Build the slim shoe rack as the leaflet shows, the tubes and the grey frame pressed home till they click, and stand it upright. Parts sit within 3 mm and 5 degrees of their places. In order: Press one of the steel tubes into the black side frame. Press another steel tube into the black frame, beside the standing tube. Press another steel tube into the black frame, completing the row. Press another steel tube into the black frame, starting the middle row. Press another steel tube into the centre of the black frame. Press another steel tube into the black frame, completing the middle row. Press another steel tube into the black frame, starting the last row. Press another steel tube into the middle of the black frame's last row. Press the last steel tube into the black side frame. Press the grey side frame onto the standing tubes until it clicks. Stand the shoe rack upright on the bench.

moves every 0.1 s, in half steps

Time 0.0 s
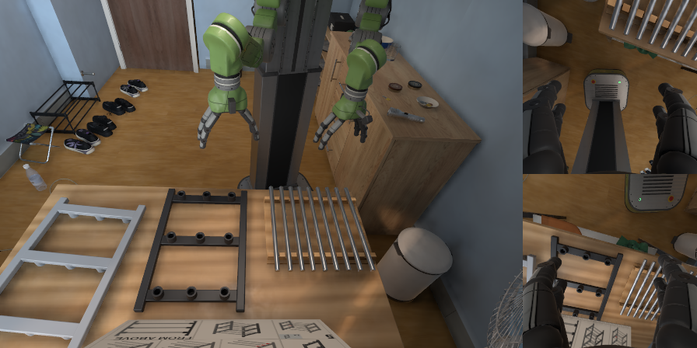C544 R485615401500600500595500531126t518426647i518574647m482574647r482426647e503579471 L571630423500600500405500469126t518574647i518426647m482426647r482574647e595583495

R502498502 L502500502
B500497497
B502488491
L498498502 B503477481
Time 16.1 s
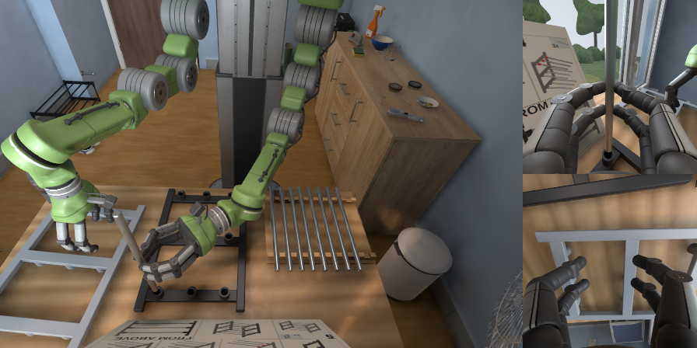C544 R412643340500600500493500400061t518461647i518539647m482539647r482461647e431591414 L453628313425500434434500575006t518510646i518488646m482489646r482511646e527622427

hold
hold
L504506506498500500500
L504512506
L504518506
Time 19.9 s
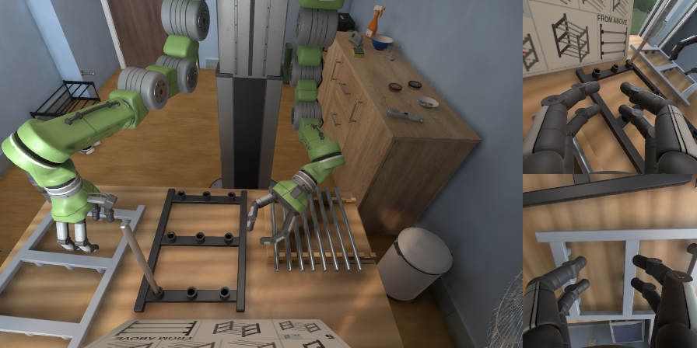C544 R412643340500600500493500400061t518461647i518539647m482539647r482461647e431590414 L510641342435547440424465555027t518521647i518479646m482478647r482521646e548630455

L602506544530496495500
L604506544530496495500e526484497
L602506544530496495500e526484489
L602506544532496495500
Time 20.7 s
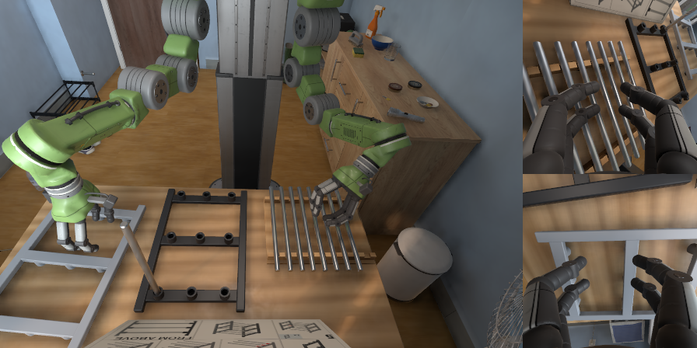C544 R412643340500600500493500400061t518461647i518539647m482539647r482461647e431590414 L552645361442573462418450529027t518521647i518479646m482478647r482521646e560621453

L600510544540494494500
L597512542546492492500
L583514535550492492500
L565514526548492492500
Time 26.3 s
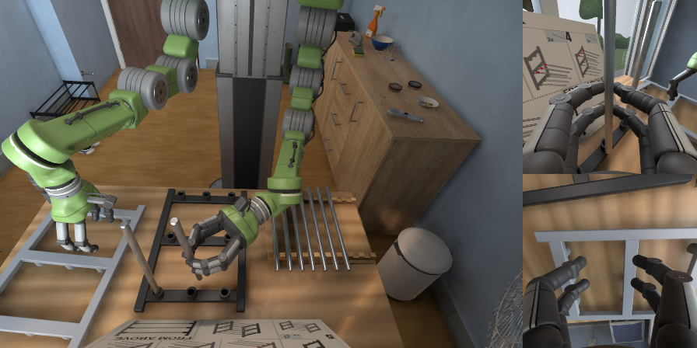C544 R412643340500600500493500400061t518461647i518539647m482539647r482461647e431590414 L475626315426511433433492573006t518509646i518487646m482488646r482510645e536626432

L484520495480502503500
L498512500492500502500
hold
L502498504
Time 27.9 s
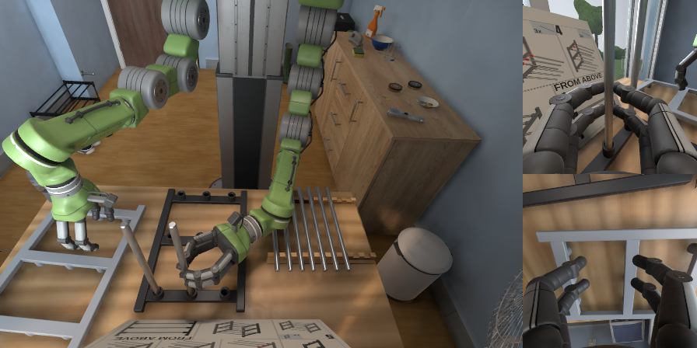C544 R412643340500600500493500400061t518461647i518539647m482539647r482461647e431590414 L471636313425499434434502575006t518509646i518487646m482488646r482510645e535629430

L502542504
hold
hold
L502520504502500498500t500480489i500527485m500528484r500473485
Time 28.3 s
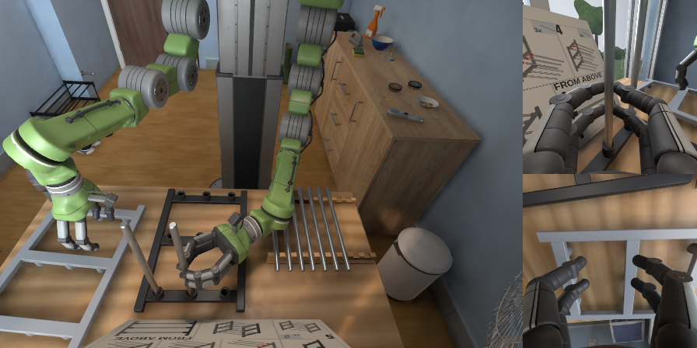C544 R412642340500600500493500400061t518461647i518539647m482539647r482461647e431590414 L471637313425499434434502575006t519509646i518487646m482488646r482510645e535628429

L500504504500500500500t500493497i500510496m500510496r500490496
L500500502t500501500i500500501m500500501r500501500
Lt500501500i500499500m500499500
Lt500501500i500499500m500499500r500501500
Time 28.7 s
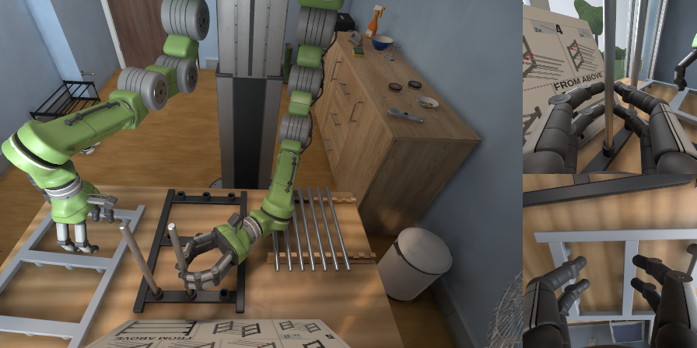C544 R412643340500600500493500400061t518461647i518539647m482539647r482461647e431590414 L471637313425499434434502575010t519512647i518485647m482486647r482512646e535629430

Lt500502499i500498499m500498499r500501499
L502498506t500507500i500495500m500495500r500505500
L504498506t500510500i500491500m500491500r500509501
L514498513t500508500r500508501
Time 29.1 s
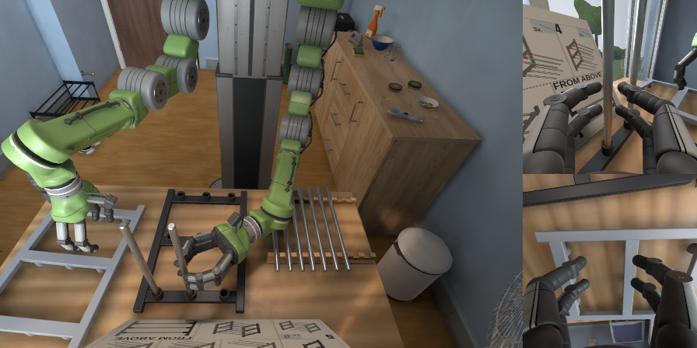C544 R412643340500600500493500400061t518461647i518539647m482539647r482461647e431590414 L471637314425499434434502575024t519519647i518479646m482480647r482518646e535629430

L527498523502500500500i500496500m500496500
L552498542512498498500i500501500
L576500557524496497500m500501500
L590500561536494495500
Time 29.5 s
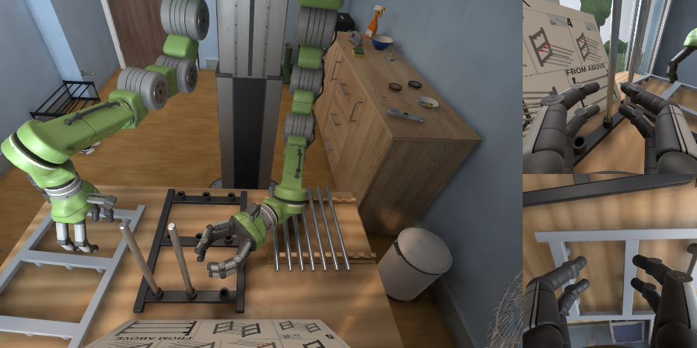C544 R412643340500600500493500400061t518461647i518539647m482539647r482461647e431590414 L483638322426508433432494573027t519522646i518478646m482478647r482521647e540634440

L596500560544492494500
L598502558548492494500
L600506556546492494500e527496533
L602508556544492494500
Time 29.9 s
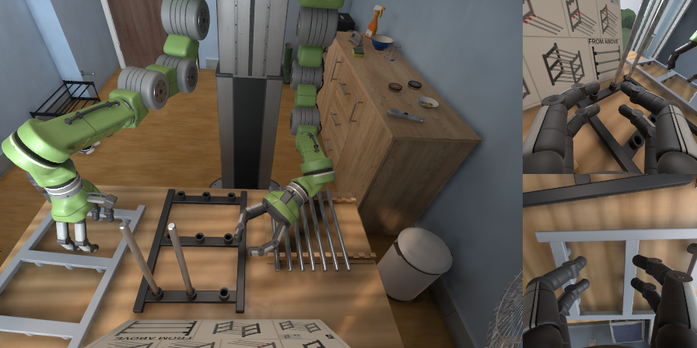C544 R412643340500600500493500400061t518461647i518539647m482539647r482461647e431590414 L501639333431530434428477566027t519522646i518479646m482478647r482521647e546633450

L602508556542492494500
L602506556540494494500
L600506554538494495500
L600508554538494495500
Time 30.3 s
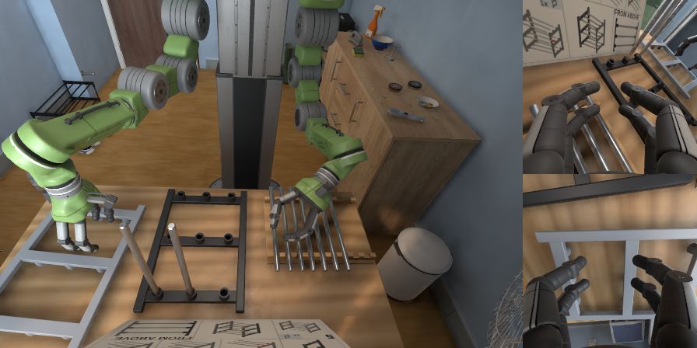C544 R412643340500600500493500400061t518461647i518539647m482539647r482461647e431590414 L524641346436552443423461551027t519522646i518479646m482478647r482521647e551631454

L602510554538494493500
L602508554540494494500
L602508554540494494500
L600508554542494494500
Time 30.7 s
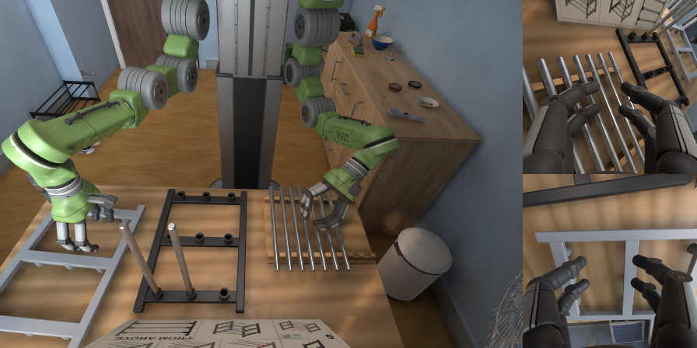C544 R412643340500600500493500400061t518461647i518539647m482539647r482461647e431590414 L545644357441568457419453535027t519522646i518479646m482478647r482521647e557625454

L600510554544494494500
L596512552550494494500
L588512547552492492500
L573514539554492492500
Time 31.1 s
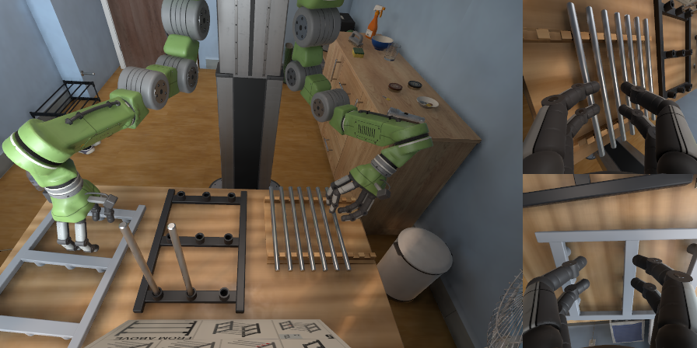C544 R412643340500600500493500400061t518461647i518539647m482539647r482461647e431590414 L562647366446581477416448516027t519522646i518479646m482478647r482521647e563615448

L553518530550492492500
L527520521538494493500
L508522512522496495500
L500514508
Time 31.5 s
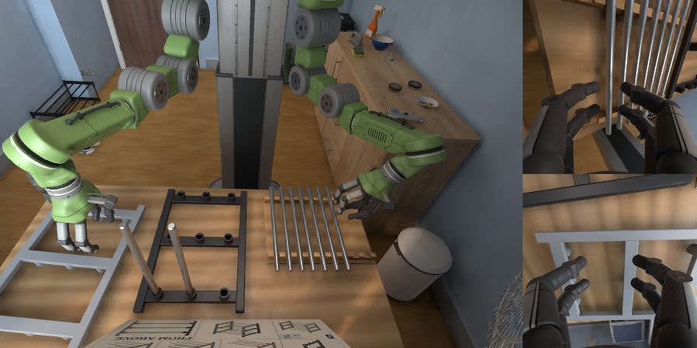C544 R412643340500600500493500400061t518461647i518539647m482539647r482461647e431590414 L569652371450586498414450497027t519522646i518479646m482478647r482521647e567606442

hold
hold
hold
L486522499t500498500i500502500m500503500r500497500
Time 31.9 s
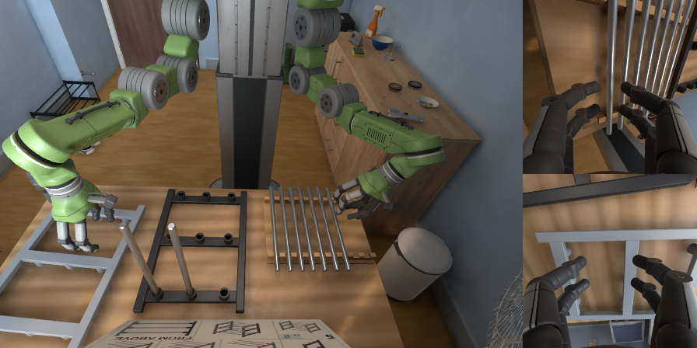C544 R412643340500600500493500400061t518461647i518539647m482539647r482461647e431590414 L569652371450587498413450497027t519522646i518479646m482478647r482521647e567607442

L472542499502502500500t500496500i500505500m500505500r500495500
L474542501
L486522501t500496500i500505500m500505500r500495500
L494508502t500496500i500505500m500505500r500495500
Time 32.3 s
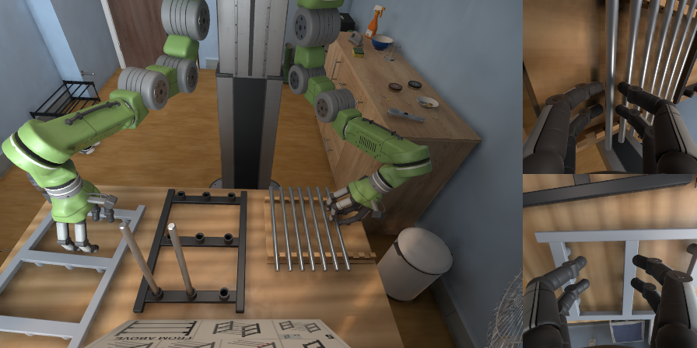C544 R412643340500600500493500400061t518461647i518539647m482539647r482461647e431590414 L565660371450587499413450497017t519517646i518484646m482483647r482516647e565611442

Lt500496500i500505500m500505500r500495500
Lt500496500i500505500m500505500r500495500
Lt500496500i500501500m500505500r500495500
Lt500496501m500500499r500499500
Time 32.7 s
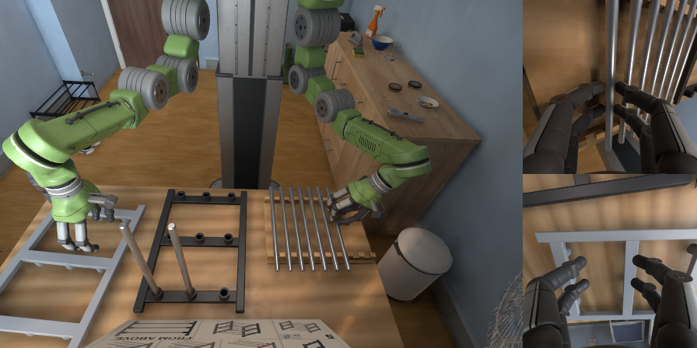C544 R412643340500600500493500400061t518461647i518539647m482539647r482461647e431590414 L565660371450587499413450497011t519513647i518486647m482487647r482513648e565611442

Lt500496498i500509496m500509496r500491496
Lt500486493i500524488m500523488r500477488
Lt500478487i500536479m500535479r500465479
Lt500476486i500537477m500537477r500463476
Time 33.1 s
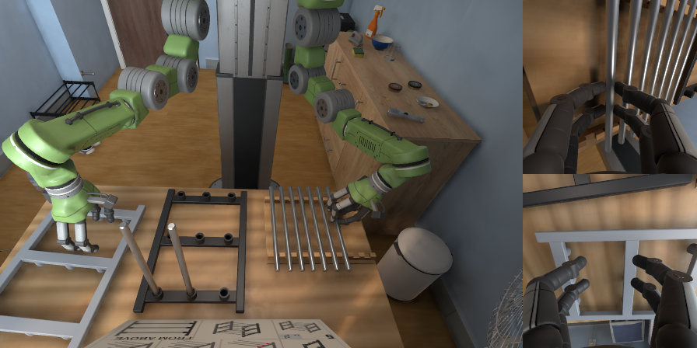C544 R412643340500600500493500400061t518461647i518539647m482539647r482461647e431590414 L565660371450587499413450497006t519511646i518489646m482488646r482511646e565611442

L500496502r500464477
L498484502498500500500i500535478
L496468500494500500500
L486446491480502503500
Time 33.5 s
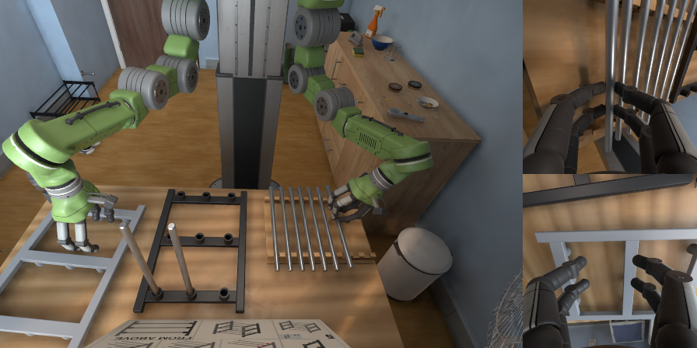C544 R412643340500600500493500400061t518461647i518539647m482539647r482461647e431590414 L564655370450587496413450499006t519511645i518489646m482489646r482511646e565610443

L471430483464506505500
L455430468454508506500
L440440458452508506500
L430452447454508506500
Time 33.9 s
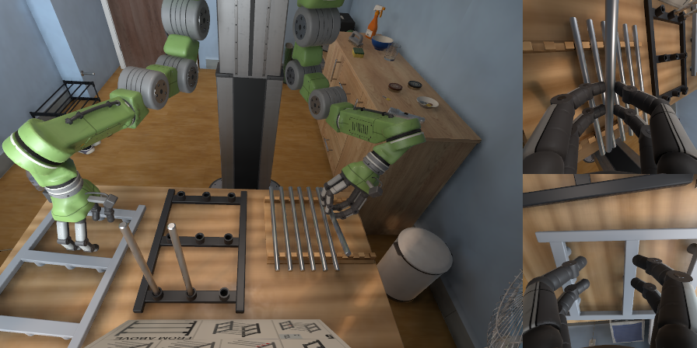C544 R412643340500600500493500400061t518461647i518539647m482539647r482461647e431590414 L554642362446579472416450520006t519511645i518489646m482489646r482511646e561613448

L424460441458508506500
L422468439460508506500
L420470437462506507500
L420474437464504507500
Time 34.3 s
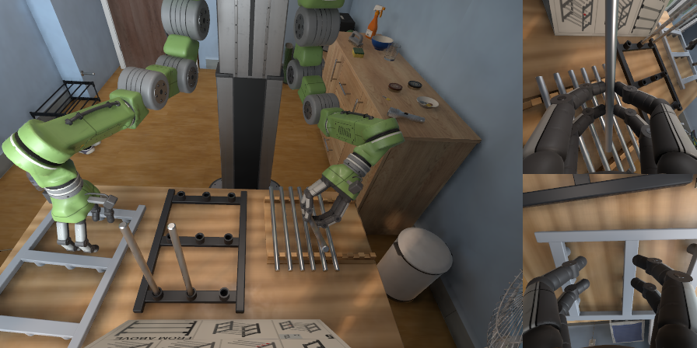C544 R412643340500600500493500400061t518461647i518539647m482539647r482461647e431590414 L539636350442569457419454536006t519511645i518489646m482489646r482511646e557618448

L418474437464504507500
L418476437464506507500
L418480437464506505500
L418482437462506505500
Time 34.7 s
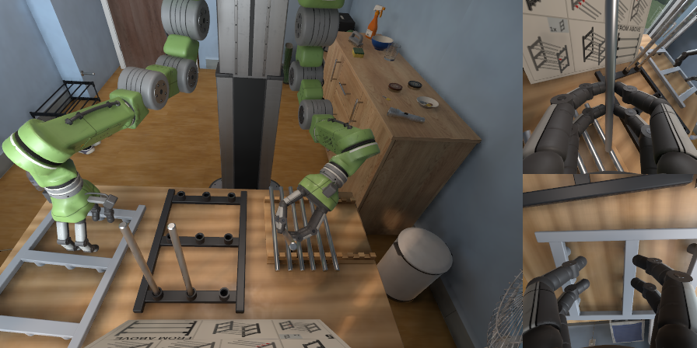C544 R412643340500600500493500400061t518461647i518539647m482539647r482461647e431590414 L520630335437552443423463552006t519511645i518489646m482489646r482511646e552621444

L416482437462504507500
L416482439460504506500
L416486439456506506500
L420490445452508506500
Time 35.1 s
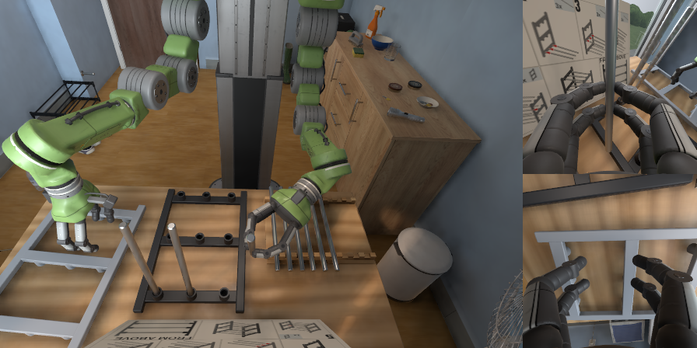C544 R412643340500600500493500400061t518461647i518539647m482539647r482461647e431590414 L502626321432531434427477564006t519511645i518489646m482489646r482511646e547624439

L428494453450508508500
L443502466450508508500
L457510478452506508500
L474518491466504505500
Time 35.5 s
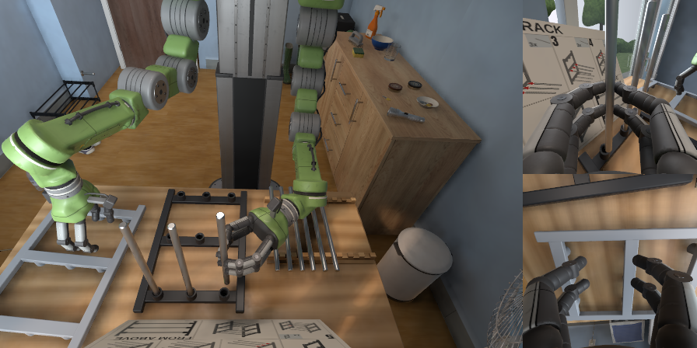C544 R412643340500600500493500400061t518461647i518539647m482539647r482461647e431590414 L490626314427504432431497573006t519511645i518489646m482489646r482511646e543628435

L490520498482502503500
L498512500492500502500
hold
hold
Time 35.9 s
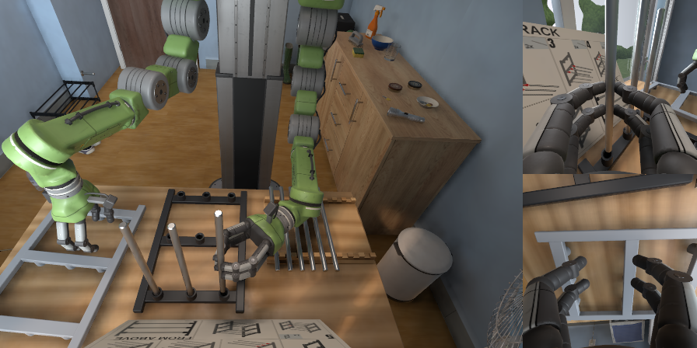C544 R412643340500600500493500400061t518461647i518539647m482539647r482461647e431590414 L490628314427500432432501573006t519511645i518489646m482489646r482511646e543630434

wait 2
L504506500
L504512498502500498500
L504518500
L504520502m500535479
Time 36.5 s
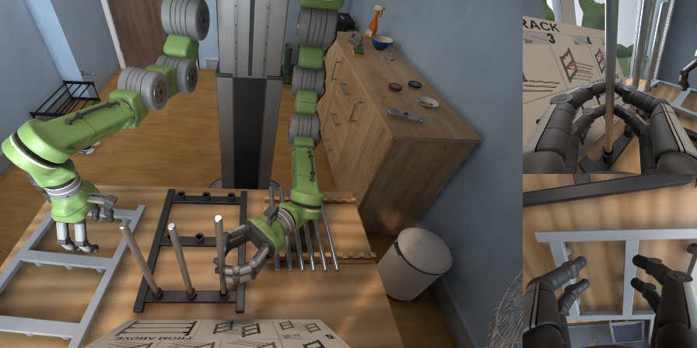C544 R412643340500600500493500400061t518461647i518539647m482539647r482461647e431590414 L490631313427501432432500573006t519511645i518489646m482489646r482511646e543630434

L502526502
L502528502
L502530504
L502530504502500500500
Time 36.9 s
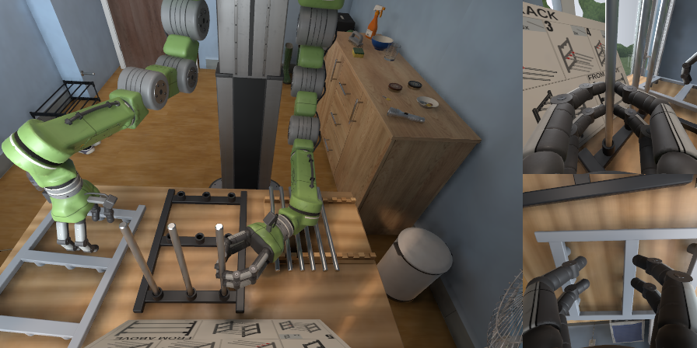C544 R412643340500600500493500400061t518461647i518539647m482539647r482461647e431590414 L490636313427501432432501573006t519511645i518489646m482489646r482511646e543631433

L502534502504500498500
L502540502
L502540502t499477487m500535478
hold
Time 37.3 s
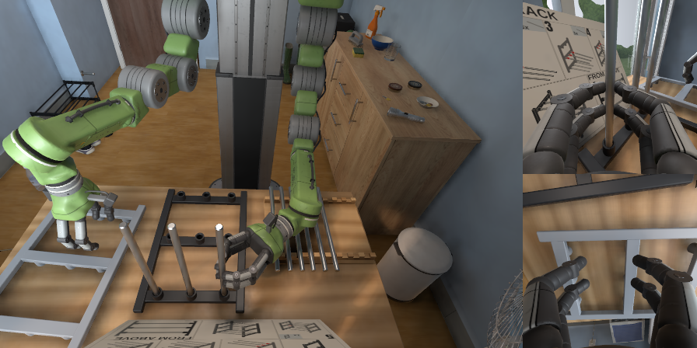C544 R412642341500600500493500400061t518461647i518539647m482539647r482461647e431590414 L490637313427500432432501573006t519511645i518489646m482489646r482511646e543630432

hold
L502520502504500498500t499482491i500528485m500528485r500472484
L502504502500500500500t500494497i500510496m500510496r500489496
L502500502t500501500i500499500m500499500r500501500
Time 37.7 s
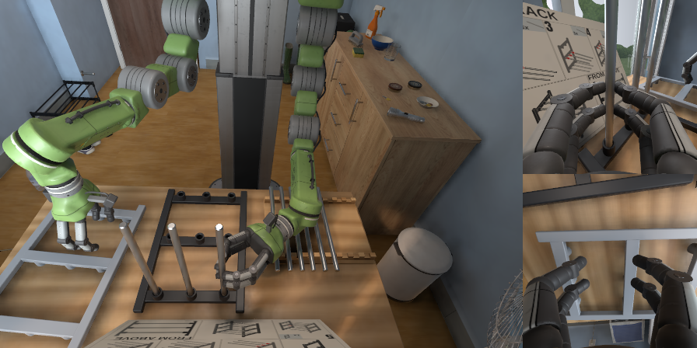C544 R412643340500600500493500400061t518461647i518539647m482539647r482461647e431590414 L490636313427500432432501573006t519511645i518488646m482489646r482511646e543631433

Lt500501500
Lt500501500i500498500m500498500r500501500
Lt500501500i500498500m500498500r500501500
Lt500505500i500494500m500494500r500506500
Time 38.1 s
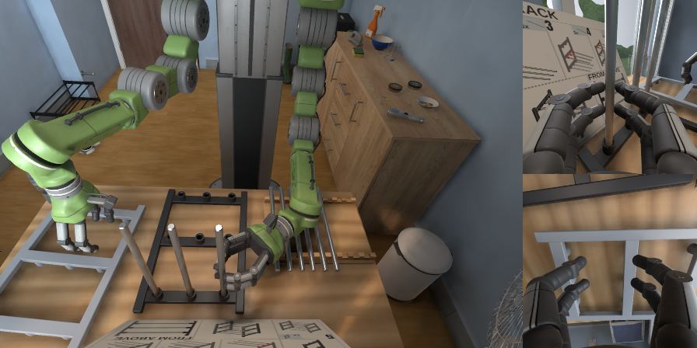C544 R412643340500600500493500400061t518461647i518539647m482539647r482461647e431590414 L490637313427500432432501573012t519514646i518486646m482486646r482514647e543631433

L504498506t500508500i500492500m500492500r500508500
L512498512t499506500i500494500
L525498523502500500500m500496500
L546498542512498498500
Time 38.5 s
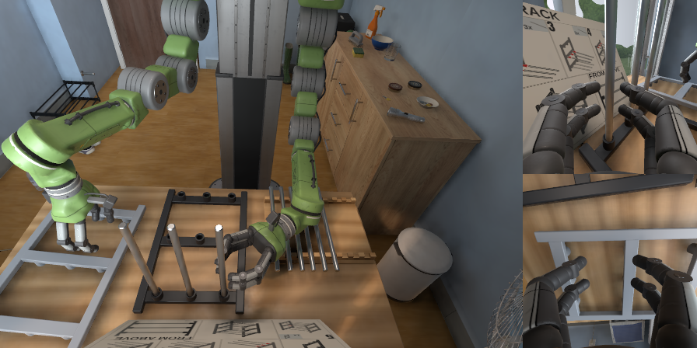C544 R412643340500600500493500400061t518461647i518539647m482539647r482461647e431590414 L492637315427501432432501573026t518521646i518479646m482479646r482521647e544632436

L564500558524496497500
L574500565536494495500t500501501
L574502563546494496500
L578504561550492494500
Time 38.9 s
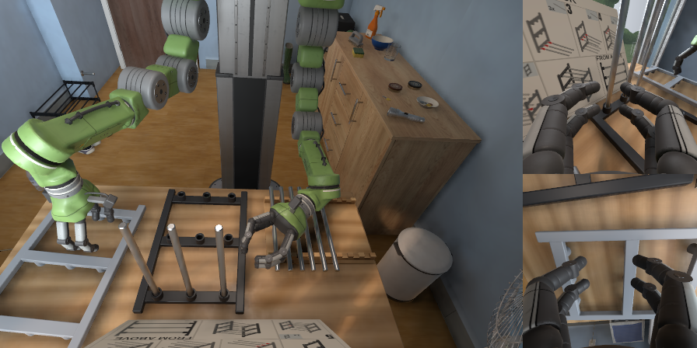C544 R412643340500600500493500400061t518461647i518539647m482539647r482461647e431590414 L505638326430516431429489570026t518521646i518479646m482478646r482522647e548634448

L584508563552492494500
L588508565550492494500e519488517
L590508565548492494500
L590510565548494494500
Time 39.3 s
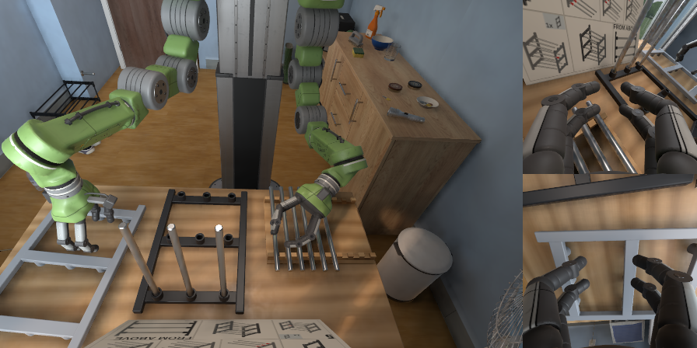C544 R412643340500600500493500400061t518461647i518539647m482539647r482461647e431590414 L524640341436545438424467555027t518522647i518479646m482478646r482522647e552632453

L588510565548494494500
L588512565548494494500
L588512565548494494500
L586512563550494492500
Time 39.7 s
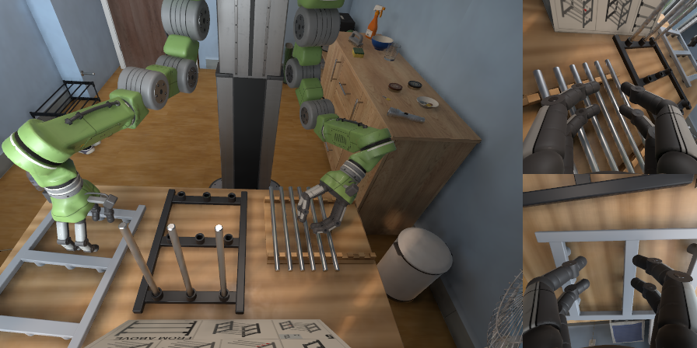C544 R412643340500600500493500400061t518461647i518539647m482539647r482461647e431590414 L542643354440566454420454538027t518522647i518479646m482478646r482522647e557626453

L582512561552492492500
L574512555552492492500
L564512548552492492500
L549516538552494492500
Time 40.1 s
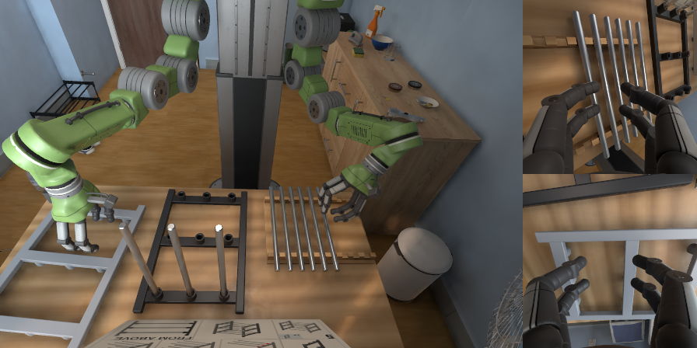C544 R412643340500600500493500400061t518461647i518539647m482539647r482461647e431590414 L556646365446580474416449518027t518522647i518479646m482478646r482522647e562616449

L533518529550494494500
L515520519536494495500
L502520512520496497500
L496516508510500498500
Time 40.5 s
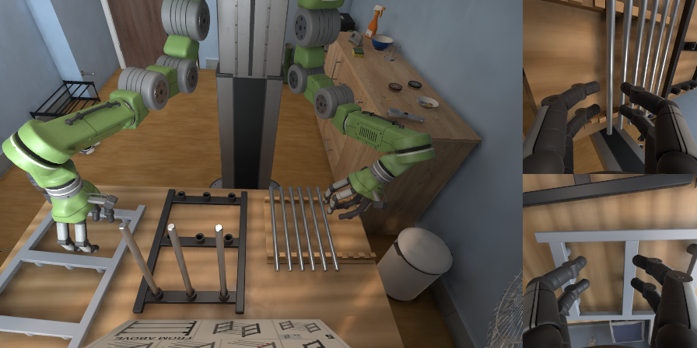C544 R412643340500600500493500400061t518461647i518539647m482539647r482461647e431590414 L562651371450586497414450498027t518522647i518479646m482478646r482522647e564608443

hold
hold
L500498502
L498502502t500496500i500502501m500502501r500497500
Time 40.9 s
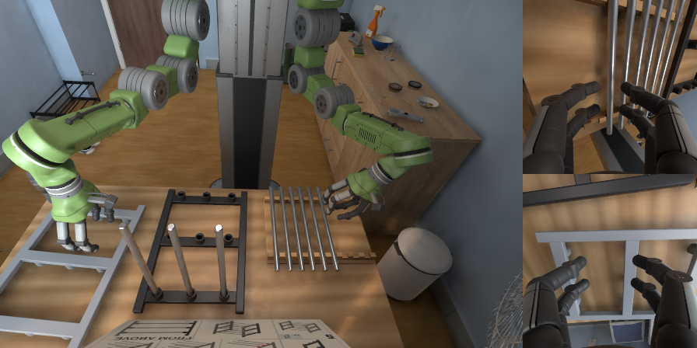C544 R412643340500600500493500400061t518461647i518539647m482539647r482461647e431590414 L562652371450586499414450498027t518522647i518479646m482478646r482522647e564608442

L486522501t500494500i500504501m500504501r500494500
L474540501498498500500t500494500i500505500m500504500
L476538501t500494500i500506500m500506500r500494500
L484522501t500494500i500506500m500506500r500494500
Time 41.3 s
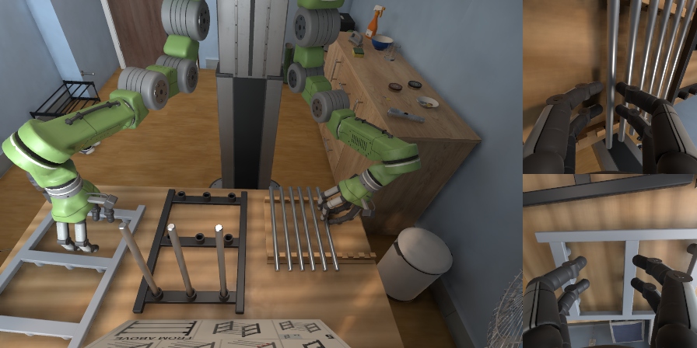C544 R412643340500600500493500400061t518461647i518539647m482539647r482461647e431590414 L558659371450586498414450497014t518514647i518484647m482483647r482516647e562613444

Lt500494500i500506500m500505500r500494500
Lt500499500i500506500m500506500r500494500
Li500501499m500501499r500497499
Lt500488495i500516493m500515493r500485493
Lt500478489i500528484m500528485r500472484
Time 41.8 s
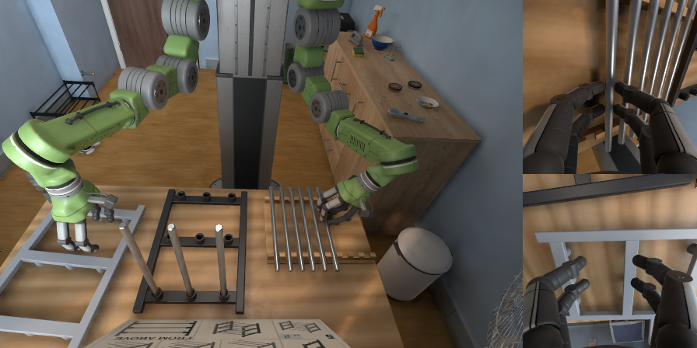C544 R412643340500600500493500400061t518461647i518539647m482539647r482461647e431590414 L557659371450587498414450497011t518513647i518486647m482486647r482512647e562614444

Lt500471484i500538476m500537477r500463476
Lt500473484r500465477
Lr500466478
hold
